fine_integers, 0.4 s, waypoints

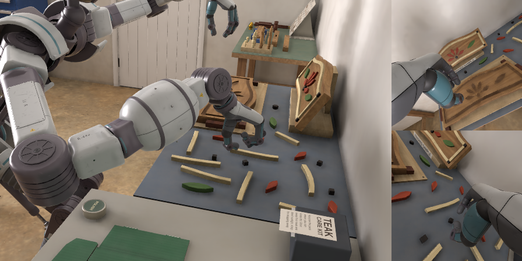R 761 -232 57, 4 2 -100, 90 44 4, 12, tips 24 36 133, 26 81 135, 9 54 93. L 639 285 279, 0 0 -100, -99 13 0, 26, tips 22 -35 153, 30 -81 154, 6 -81 154. Camera 721 -1272 609, -9 89 -44, 99 13 6
76094,-23227,5671,16553,26400,572,1161,2391,3558,13327,2580,8100,13529,872,5418,9297,63896,28461,27897,20663,-23662,29,2604,2158,-3463,15331,2963,-8066,15427,603,-8148,15427

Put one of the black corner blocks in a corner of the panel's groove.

76595,-24349,4455,16608,26274,530,1116,2406,3584,13374,2567,8100,13521,872,5391,9265,63903,28515,27901,20656,-23667,18,2559,2151,-3476,15291,2964,-8001,15370,603,-8175,15457
